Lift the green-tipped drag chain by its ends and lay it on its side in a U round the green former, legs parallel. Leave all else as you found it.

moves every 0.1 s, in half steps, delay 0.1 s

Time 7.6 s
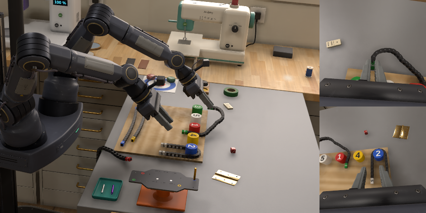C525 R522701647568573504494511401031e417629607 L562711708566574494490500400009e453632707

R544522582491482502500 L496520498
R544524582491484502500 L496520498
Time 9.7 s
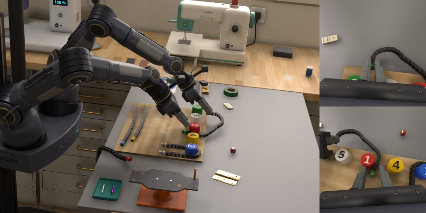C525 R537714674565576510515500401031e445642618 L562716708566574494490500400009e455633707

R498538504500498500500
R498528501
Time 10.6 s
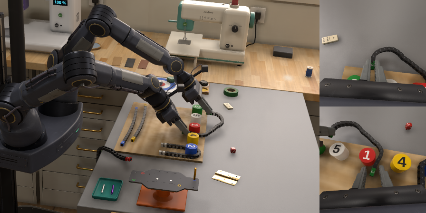C525 R537721675565576511516500401023e448645619 L562716708566574494490500400009e455633707

hold
hold
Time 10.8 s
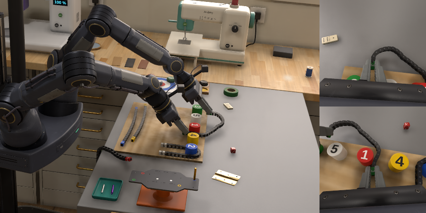C525 R537721674564576510516499401009e448644618 L562716708566574494490500400009e455633707

R499500508
hold
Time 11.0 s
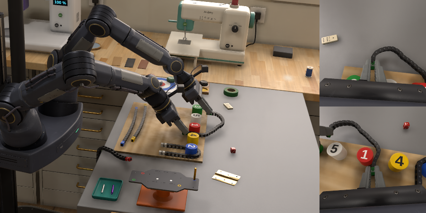C525 R537721674564576509515499401009e448644619 L562716708566574494490500400009e455633707

hold
hold
R498496504 L497496500
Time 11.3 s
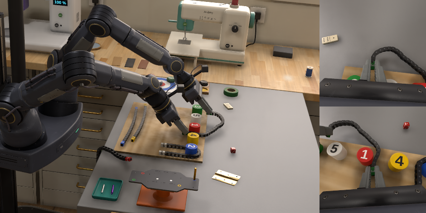C525 R537721674564576509515499401009e448644619 L562716708566574494490500400009e455633707

R498490497 L497492500
R498478494 L498482501
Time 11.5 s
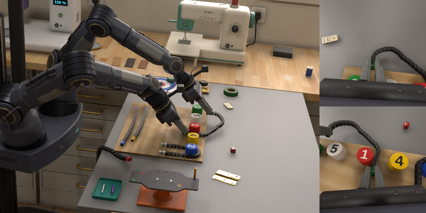C525 R537721673564576509515499401009e447644618 L562716708566574494490500400009e455633707

R498462497 L498474504500502500500
R499444506 L493464508500504500500
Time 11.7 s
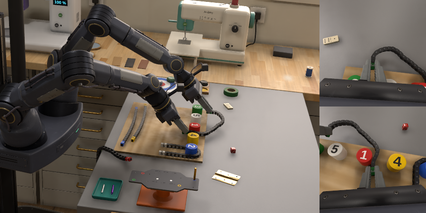C525 R537719673564576510516500401009e446643617 L562714708566574494490500400009e454633707

R500436520 L488456517500508500500
R500444546 L480460536500516500500
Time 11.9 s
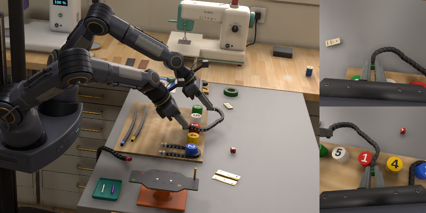C525 R537713673565576511516500401009e444642617 L561711709566574493489500401009e453631708

R500462566500502500500 L474472551500524500500
R503480579 L468486563500528500500
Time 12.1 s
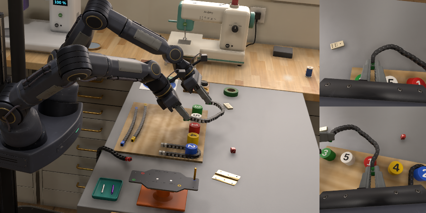C525 R537707677565576511517500401009e444640619 L559706712566574489484500401009e451626714

R503490582500502500500e532506551 L463492567500532500500
R503498582500502497500e532510554 L460498569498534501500
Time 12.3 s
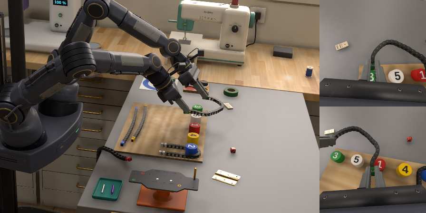C525 R537704685564576510516500401009e447640625 L556704718565574483474501403009e451621726

R501502580500502497500 L462502568498534501500
R501508576500502500500 L462508565500532500500
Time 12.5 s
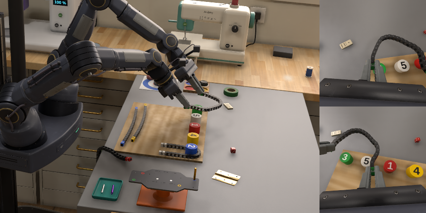C525 R538704694565576510515500401009e450641630 L552704726562574475462500407009e450617741

R500514568500502500500 L462512562500530500500
R499516554 L470514549500526500500
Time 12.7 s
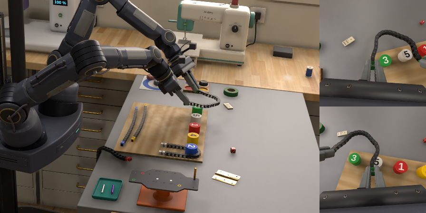C525 R538704702565576509514500401009e453642637 L548704733558574467451500413009e450616752

R499514541 L477514538500520500500
R499508521 L488508520500510500500
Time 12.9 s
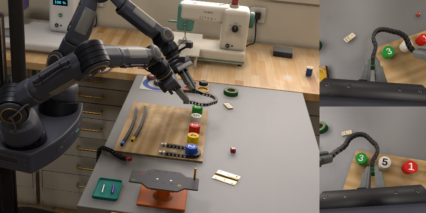C525 R538706708565575509513500401009e455643642 L545706738555574462443500418009e449616758

L495504506
hold
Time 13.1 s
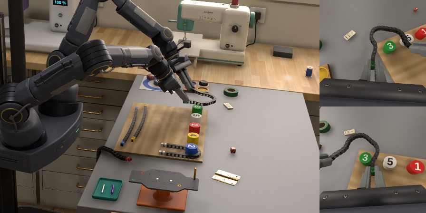C525 R538707711565575509513500401009e456644644 L544707741553574459439500421009e449617761

hold
R498522501 L498522501
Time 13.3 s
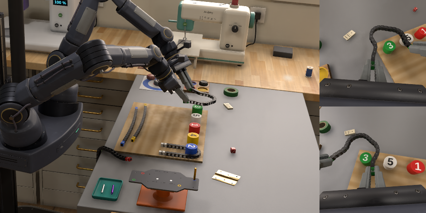C525 R538707711565575509513500401009e456644644 L544707741553574459439500421009e450617761

R497542500500502500500 L497542500
R491554502500506500500 L496554501500502500500
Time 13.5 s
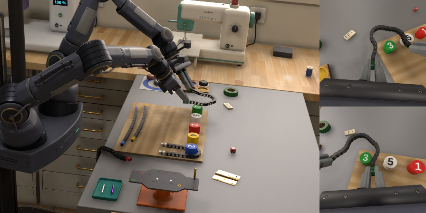C525 R538708711565575509513500401009e457644644 L544708741553574459439500421009e451617761

R481550505500510500500 L491550505
R467536510500516500500 L483538508500502500500
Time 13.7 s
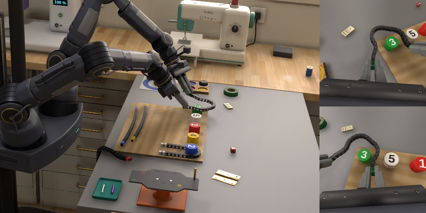C525 R538714711565575508512500401009e458646645 L544714741553574459439500421009e454619761

R457520510500520500500 L479522512500504500500
R454512513500520500500 L477510510
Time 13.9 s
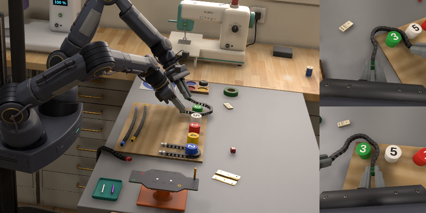C525 R535718712565575504506500400009e458646648 L542718742552575459438500421009e455620762

R457510513500516500500 L480504510
R465508510500512500500 L483502508500502500500
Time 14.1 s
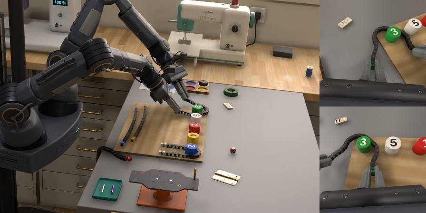C525 R530719714566575499499500400009e457644651 L540719743552574458437500422009e455620764

R472508507500508500500 L485502507
R482506504
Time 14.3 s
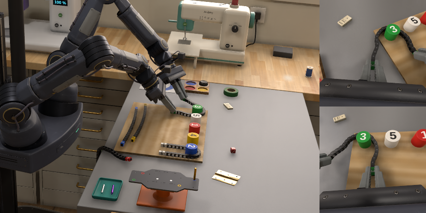C525 R527720715566575496494500400009e457643653 L538720744552574458437500423009e454620765

R493502501498502501500 L496500501
hold
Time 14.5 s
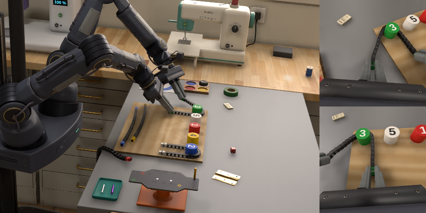C525 R525721715566575495492500400009e456643654 L537720745551574457436500423009e454619765

hold
R496502501502500499514
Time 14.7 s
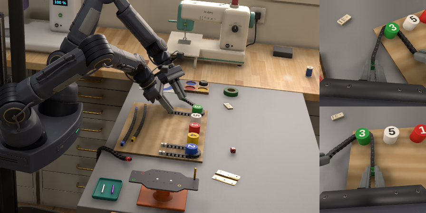C525 R525721715565575494492499400009e456643654 L537720745551574457436500423009e453619765

hold
hold
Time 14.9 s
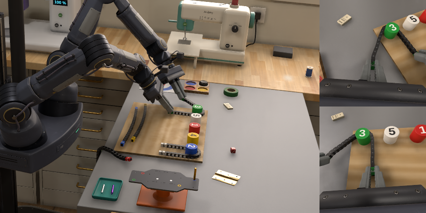C525 R525721715566575494492500400009e456643654 L537720745551574457436500423009e453619765

R497500500
R499496498
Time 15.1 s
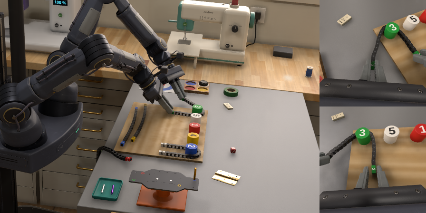C525 R525721715566575495492500400023e456643654 L537720745551574457436500423009e453619765

R497482500
R490466497 L498500497502498499500
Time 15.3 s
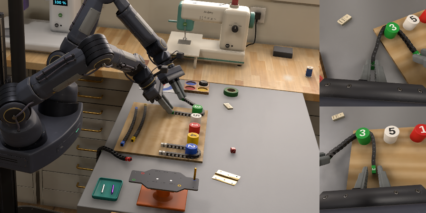C525 R525721715566575495492500400023e456643654 L537720745551574457436500423009e453619765

R479448483 L487502490507490499500
R469436463 L475502481513480500500
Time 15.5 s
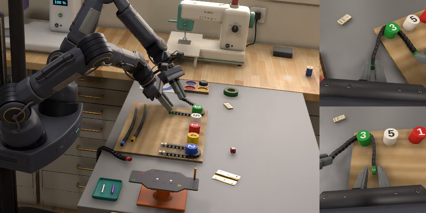C525 R524717715566575495492500400023e455641653 L537720745552575458437500422009e453619765

R457434442 L471500472512472499500
R452438431e443454430 L472498471503470498500
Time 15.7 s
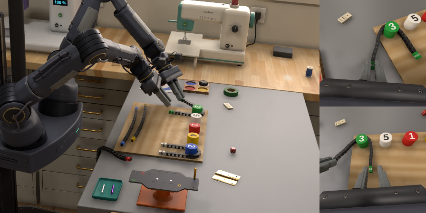C525 R521710712566575495492500400023e451637649 L535720743554576465442503418009e450618764

R456452433 L475498471499472498500
R465462439498500501500 L479502473497476500500e490500526
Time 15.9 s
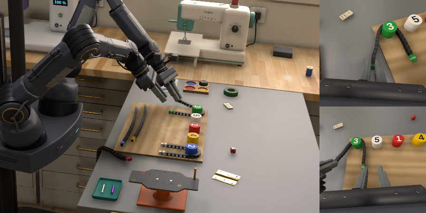C525 R516703704566575495492500400023e445631642 L532720739558576472452505413009e447616764

R471472447 L482504471494478499500e502510544
R477480457 L485502471493474498500e509512538
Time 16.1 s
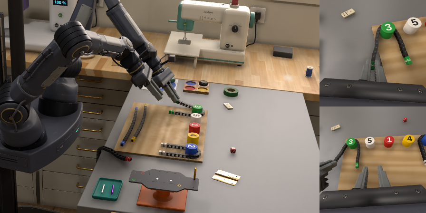C525 R512699698566575495492500400023e439628636 L530720736561576477460505408009e446616766

R483488468 L486502465493472498500e515510513
L491506462494474499500
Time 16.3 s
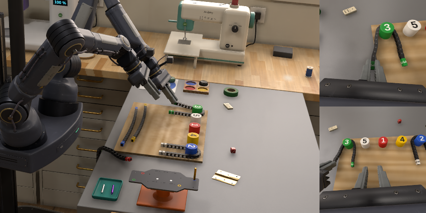C525 R510696693566575495492500400023e435626632 L529720734563575481469503405009e447617770

L495508471497480500514
R498502501 L498504484499490498500
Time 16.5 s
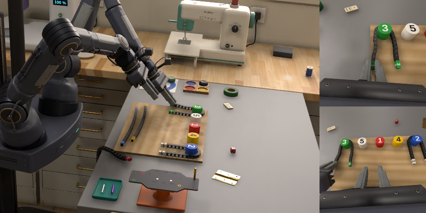C525 R509696691566575495492500400023e433625631 L528720730565575486479501402009e449618769

hold
hold
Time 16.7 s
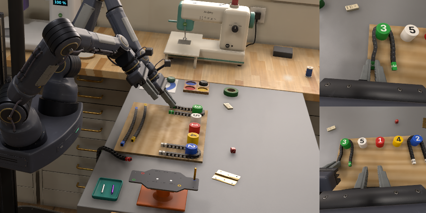C525 R509696691565575495492500400023e433625631 L528721728566574489483500401009e450618768

hold
hold
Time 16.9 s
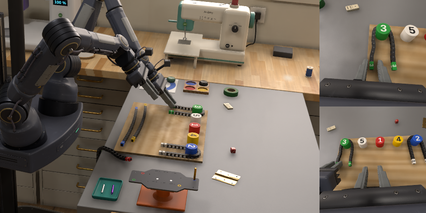C525 R509696691565575495492500400023e433625631 L527721728566574489483500401023e450618768

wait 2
L496484501
L491464502
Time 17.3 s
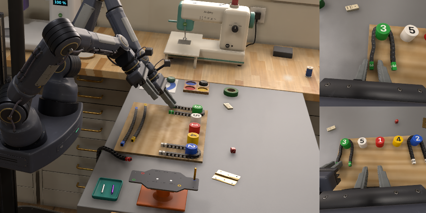C525 R509696691565575495492500400023e433625631 L527721728566574489483500401023e450618768

L483446508
L477438516
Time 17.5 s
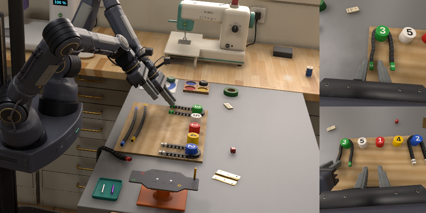C525 R509696691565575495492500400023e433625631 L527717728566574489483500401023e447617769

L469434522
L464438525
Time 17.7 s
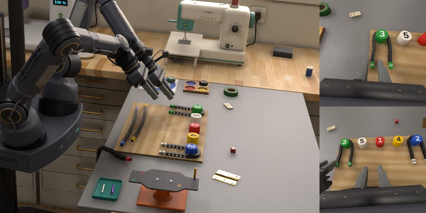C525 R509696691565575495492500400023e433625631 L525710729566574489483500401023e439615772

L467446529
L472456527
